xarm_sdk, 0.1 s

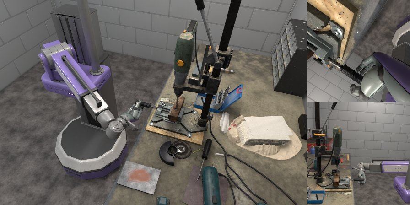R 106 528 907, -92 12 37, -38 0 -93, 37, tips 15 21 122, 21 73 123, 4 74 123, -13 74 120, -27 76 107. Camera 840 853 1718, -67 -23 -70, -34 94 2
arm.set_servo_cartesian([105.9, 527.8, 907.3, -68.1, 2.6, 83.7])
arm.set_gripper_position(340)
arm.move_thumb(14.6, 21.2, 122.0)
arm.move_index(21.2, 73.0, 122.7)
arm.move_middle(3.9, 73.8, 123.1)
arm.move_ring(-12.8, 73.8, 119.7)
arm.move_little(-27.2, 75.8, 107.5)

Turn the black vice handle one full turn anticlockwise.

arm.set_servo_cartesian([106.3, 528.0, 906.5, -59.7, 3.9, 84.1])
arm.move_thumb(14.6, 20.7, 121.8)
arm.move_little(-27.3, 76.3, 107.8)
